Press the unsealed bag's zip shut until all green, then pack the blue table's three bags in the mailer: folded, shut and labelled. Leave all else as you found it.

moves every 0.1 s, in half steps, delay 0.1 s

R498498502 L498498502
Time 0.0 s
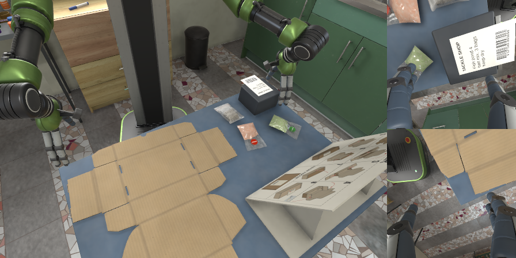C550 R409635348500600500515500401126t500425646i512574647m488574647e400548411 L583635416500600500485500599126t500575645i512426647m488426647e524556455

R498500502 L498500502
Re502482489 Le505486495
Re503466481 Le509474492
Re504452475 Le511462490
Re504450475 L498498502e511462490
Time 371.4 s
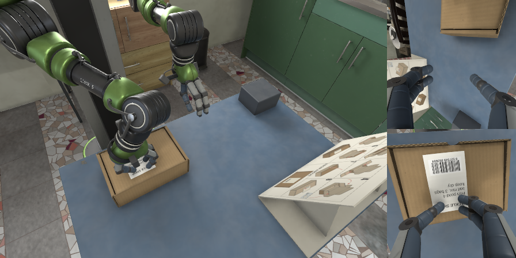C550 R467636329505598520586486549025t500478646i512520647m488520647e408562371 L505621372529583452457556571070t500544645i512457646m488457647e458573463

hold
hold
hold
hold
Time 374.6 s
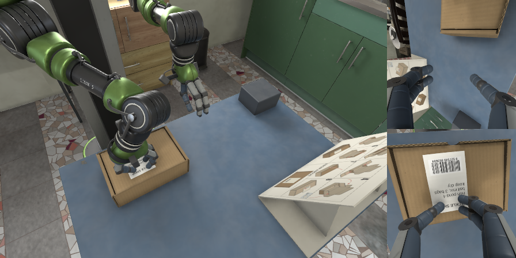C550 R467636329505598520586486549025t500478645i512520647m488520647e408562371 L505621372529583452457556571070t500544645i512457646m488457647e458573463

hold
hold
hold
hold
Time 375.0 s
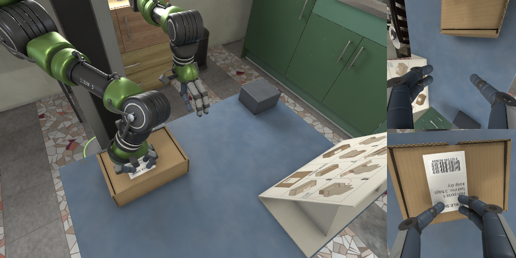C550 R467636329505598520586486549025t500478645i512520647m488520647e408562371 L505621372529583452457556571070t500544645i512457646m488457647e458573463

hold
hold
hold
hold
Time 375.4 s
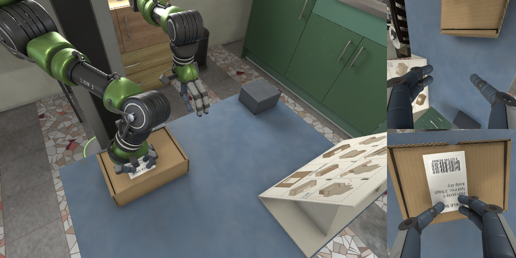C550 R467636329505598520586486549025t500478645i512520647m488520647e408562371 L505621372529583452457556571070t500544645i512457646m488457647e458573463

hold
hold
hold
Rt500492504
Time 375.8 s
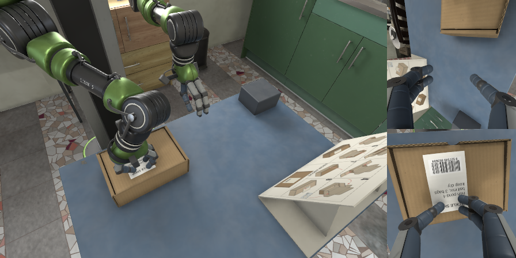C550 R467636329505598520586486549025t500478645i512520647m488520647e408562371 L505621372529583452457556571070t500544645i512457646m488457647e458573463

hold
hold
Rt500491503
Rt500491502
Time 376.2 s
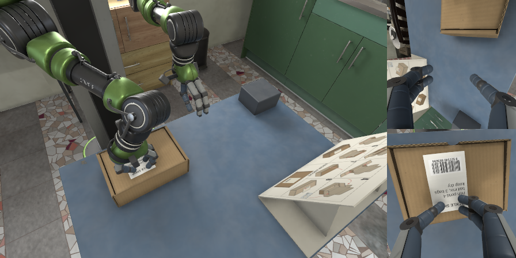C550 R467636329505598520586486549025t500479646i512520647m488520647e408562371 L505621372529583452457556571070t500544645i512457646m488457647e458573463

hold
hold
hold
hold
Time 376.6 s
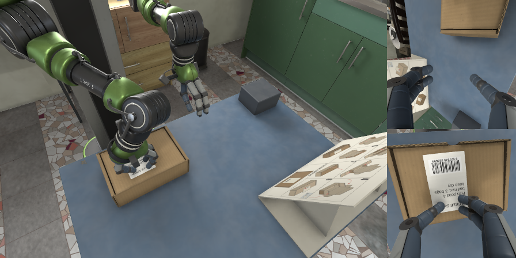C550 R467636329504598520586486549025t500478646i512520647m488520647e408562371 L505621372529583452457556571070t500544645i512457646m488457647e458573463

hold
hold
hold
Rt500492502
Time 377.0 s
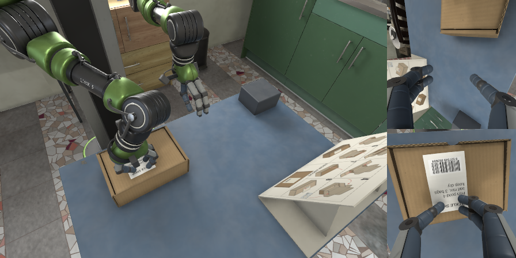C550 R467636329505598520586486549025t500478646i512520647m488520647e408562371 L505621372529583452457556571070t500544645i512457646m488457647e458573463

R495518505
R495504505502500498500
R495486507500500498500t500489502i500503500m500503500
R491480518486500498500t500489502
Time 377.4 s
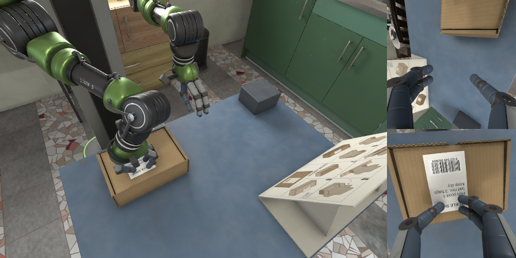C550 R467636329505598520586486549025t500478646i512520647m488520647e407562371 L505621372529583452457556571070t500544645i512457646m488457647e458573463

R484482529469498497500t500491501i500502500m500502500
R478490542457498497500t500502499
R477498548457498497500t500507498
R478508542467500497500
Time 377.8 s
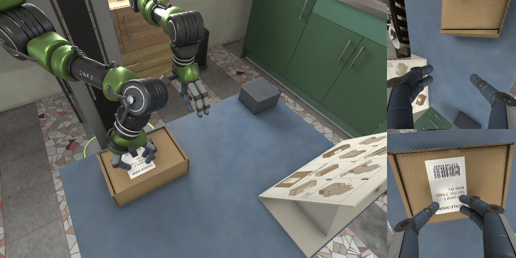C550 R465634333506600507585492551038t500468647i512523647m488523647e401567378 L505621372529583452457556571070t500544645i512457646m488457647e458573463

R483520531t500505499
R488528516
R495530507
R497522505
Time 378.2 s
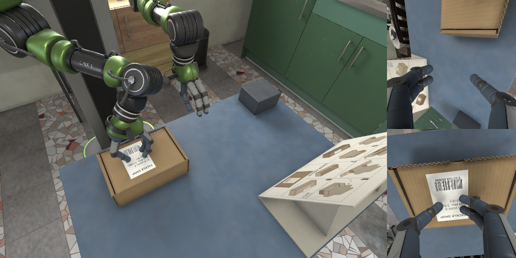C550 R462636338507599492585498552030t500475646i512523647m488523647e394570384 L505621372529583452457556571070t500544645i512457646m488457647e458573463

R497512505
R495498507
R490482514500500500500
R481472531498500498500
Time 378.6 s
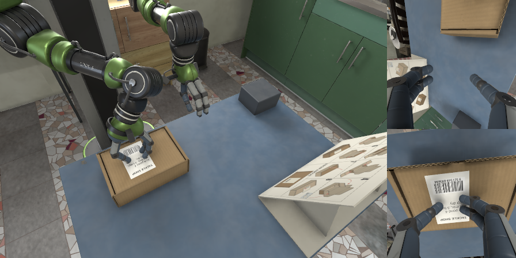C550 R462637338507599492585498552030t500476645i512523646m488523647e394570384 L505621372529583452457556571070t500544645i512457646m488457647e458573463

R471472547495500497500
R469490548
R476510536
R487526518
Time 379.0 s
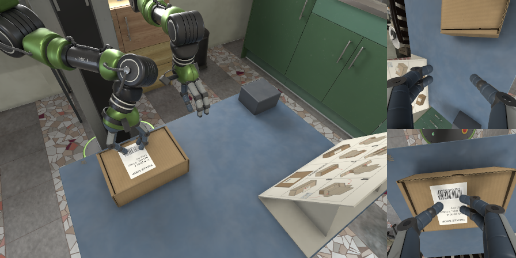C550 R458634344508599490585498552030t500476646i512523647m488523647e388572388 L505621372529583452457556571070t500544645i512457646m488457647e458573463

R497534507
R500528500
R500512500t500497500i500503500m500503500
R496486501t500487500i500513500m500512500
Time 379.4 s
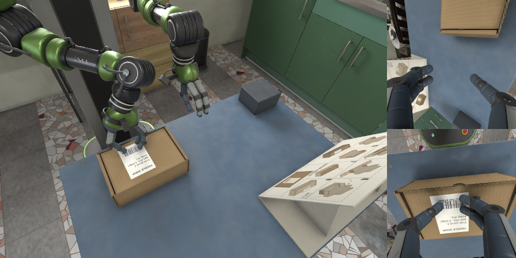C550 R457637346508599490585498552030t500476645i512523646m488523647e387572389 L505621372529583452457556571070t500544645i512457646m488457647e458573463

R496460499t500476500i500525500m500520500
R483442484497500496500t500477500i500524500
R466438467495500495500t500490500i500511500
R440452445493500493500t500499500i500501500
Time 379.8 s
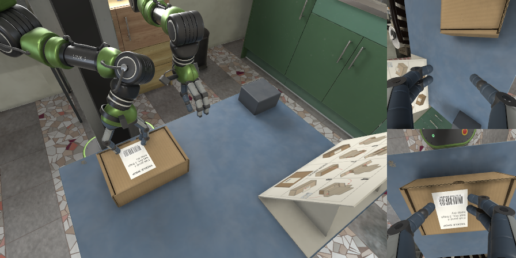C550 R457633346508599490585498552068t500456646i512542647m488539647e386572389 L505622372529583452457556571070t500544645i512457646m488457647e458573463

R425462425491500491500t500503500
R415470414488500490500
R410472409488500490500
R410472409486500490500
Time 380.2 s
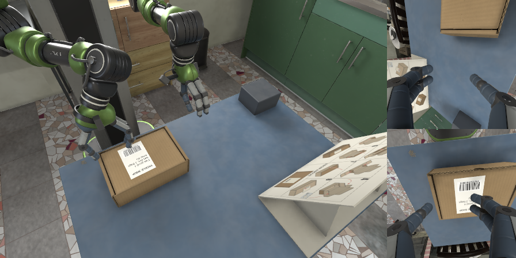C550 R446626335513598486585496552071t500455646i512544647m488543647e377573391 L505621372529583452457556571070t500544645i512457646m488457647e458573463

R413474411486500490500
R422476421487500492500
R435480434489502494500
R457486458
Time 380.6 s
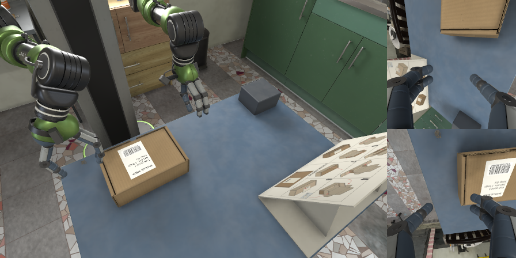C550 R432621319519596480585494553071t500456646i512544647m488543647e369574394 L505621372529583452457556571070t500544645i512457646m488457647e458573463

hold
hold
hold
hold
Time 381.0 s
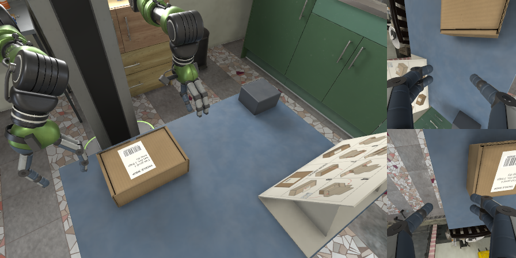C550 R426620314520595477585495552071t500456646i512544647m488543647e368574395 L505621372529583452457556571070t500544645i512457646m488457647e458573463

hold
hold
hold
hold
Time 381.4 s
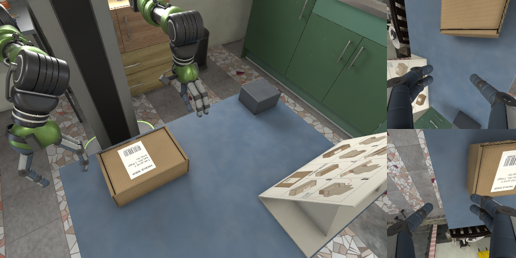C550 R427620314520595476585495552071t500456646i512544647m488543647e368574395 L505621372529583452457556571070t500544645i512457646m488457647e458573463

hold
hold
hold
hold
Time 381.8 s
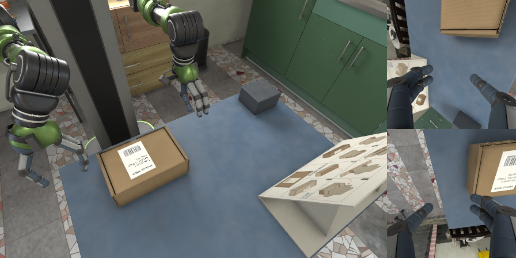C550 R427620314520595476585495552071t500456646i512544647m488543647e368574395 L505621372529583452457556571070t500544645i512457646m488457647e458573463

hold
hold
hold
hold
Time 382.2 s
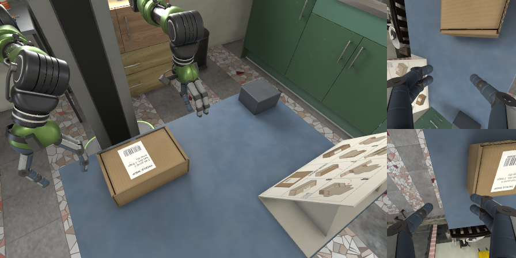C550 R427620314520595476585495552071t500456646i512544647m488543647e368574395 L505621372529583452457556571070t500544645i512457646m488457647e458573463

hold
hold
hold
hold
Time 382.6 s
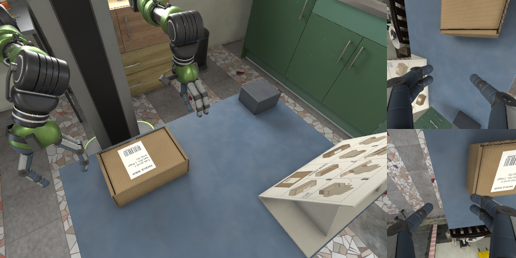C550 R427620314520595476585495552071t500456646i512544647m488543647e368574395 L505621372529583452457556571070t500544645i512457646m488457647e458573463

hold
hold
hold
hold
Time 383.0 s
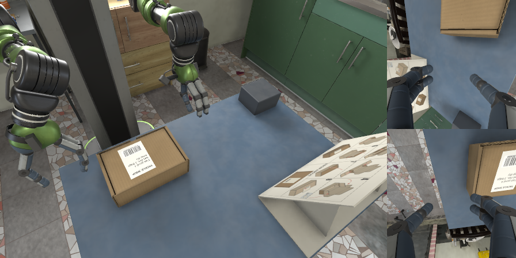C550 R427620314520595476585495552071t500456646i512544647m488543647e368574395 L505621372529583452457556571070t500544645i512457646m488457647e458573463

hold
hold
hold
hold
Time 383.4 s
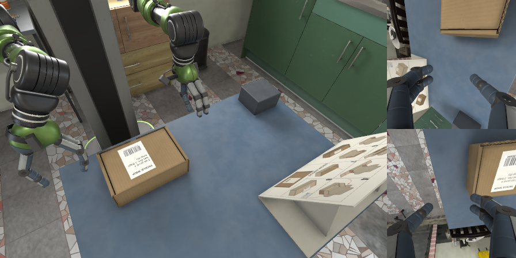C550 R427620314520595476585495552071t500456646i512544647m488543647e368574395 L505621372529583452457556571070t500544645i512457646m488457647e458573463

hold
hold
hold
hold
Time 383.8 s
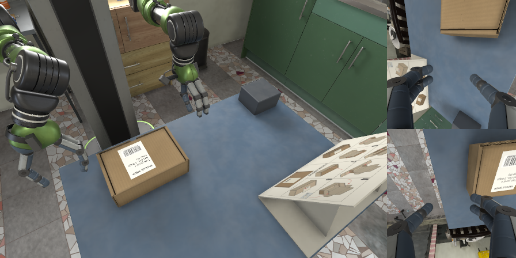C550 R427620314520595476585495552071t500456646i512544647m488543647e368574395 L505621372529583452457556571070t500544645i512457646m488457647e458573463

hold
hold
hold
hold
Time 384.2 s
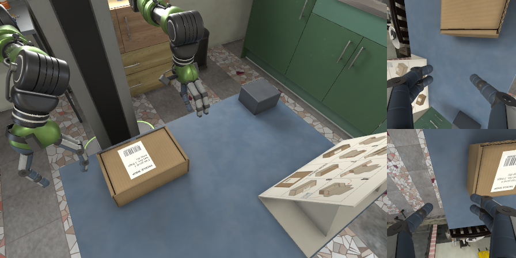C550 R427620314520595476585495552071t500456646i512544647m488543647e368574395 L505621372529583452457556571070t500544645i512457646m488457647e458573463

hold
hold
hold
hold
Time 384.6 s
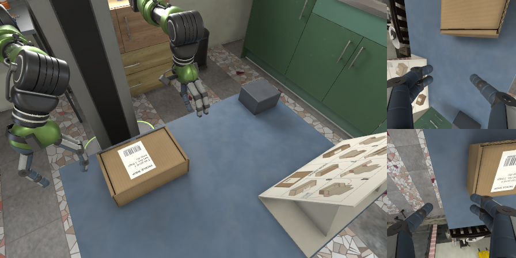C550 R427620314520595476585495552071t500456646i512544647m488543647e368574395 L505621372529583452457556571070t500544645i512457646m488457647e458573463

hold
hold
hold
hold
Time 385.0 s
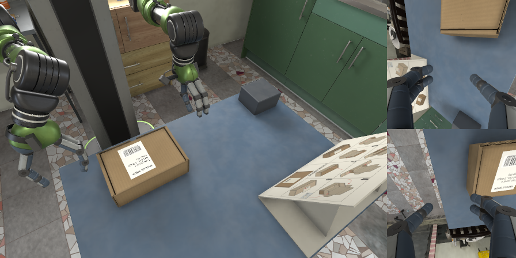C550 R427620314520595476585495552071t500456646i512544647m488543647e368574395 L505621372529583452457556571070t500544645i512457646m488457647e458573463

hold
hold
hold
hold
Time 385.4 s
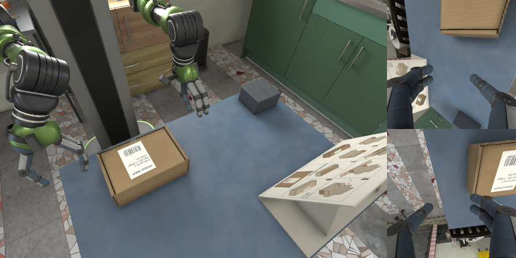C550 R427620314520595476585495552071t500456646i512544647m488543647e368574395 L505621372529583452457556571070t500544645i512457646m488457647e458573463

hold
hold
hold
hold
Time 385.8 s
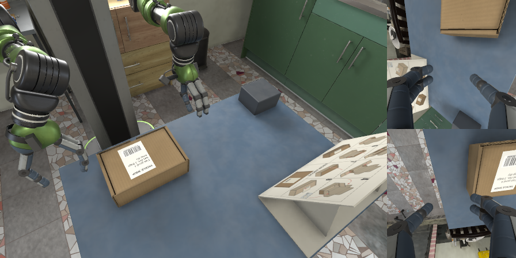C550 R427620314520595476585495552071t500456646i512544647m488543647e368574395 L505621372529583452457556571070t500544645i512457646m488457647e458573463

hold
hold
hold
hold
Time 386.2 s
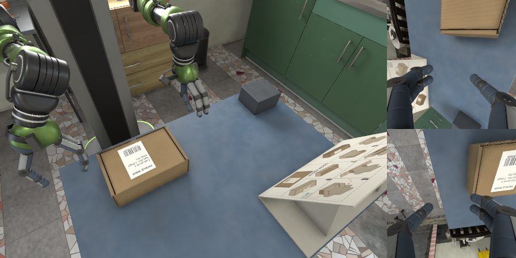C550 R427620314520595476585495552071t500456646i512544647m488543647e368574395 L505621372529583452457556571070t500544645i512457646m488457647e458573463

hold
hold
hold
hold
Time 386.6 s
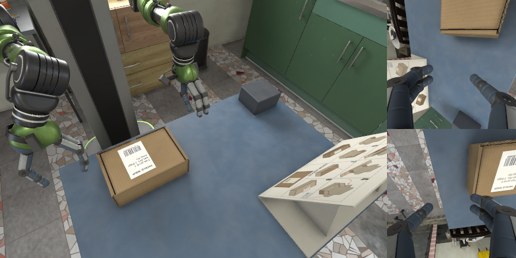C550 R427620314520595476585495552071t500456646i512544647m488543647e368574395 L505621372529583452457556571070t500544645i512457646m488457647e458573463

hold
hold
hold
hold
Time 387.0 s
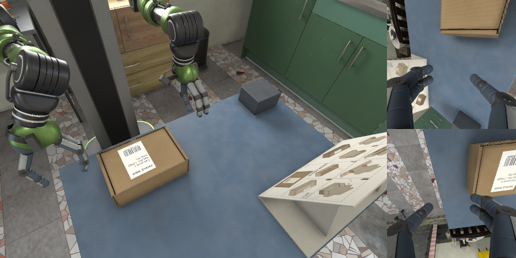C550 R427620314520595476585495552071t500456646i512544647m488543647e368574395 L505621372529583452457556571070t500544645i512457646m488457647e458573463

hold
hold
hold
hold
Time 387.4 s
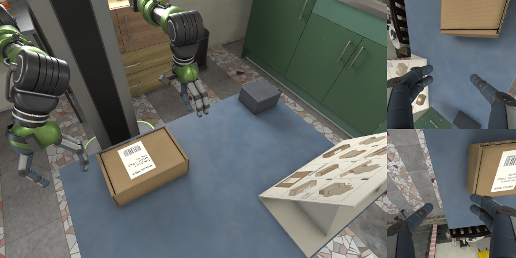C550 R427620314520595476585495552071t500456646i512544647m488543647e368574395 L505621372529583452457556571070t500544645i512457646m488457647e458573463

hold
hold
hold
hold
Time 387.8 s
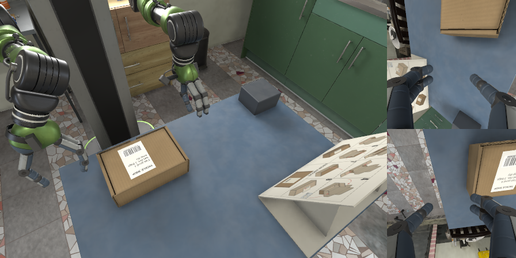C550 R427620314520595476585495552071t500456646i512544647m488543647e368574395 L505621372529583452457556571070t500544645i512457646m488457647e458573463

hold
hold
hold
hold
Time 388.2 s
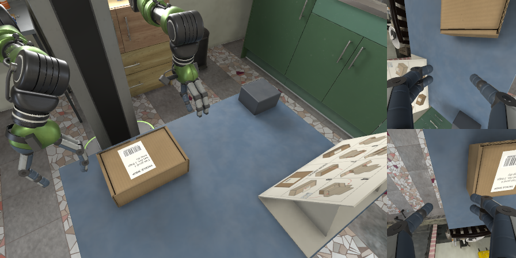C550 R427620314520595476585495552071t500456646i512544647m488543647e368574395 L505621372529583452457556571070t500544645i512457646m488457647e458573463

hold
hold
hold
hold
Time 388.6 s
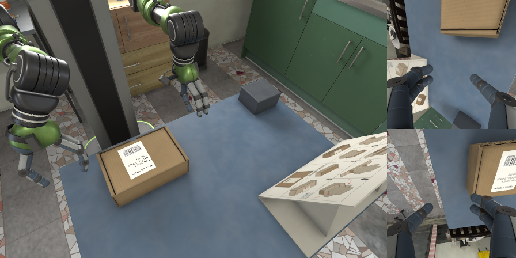C550 R427620314520595476585495552071t500456646i512544647m488543647e368574395 L505621372529583452457556571070t500544645i512457646m488457647e458573463

hold
hold
hold
hold
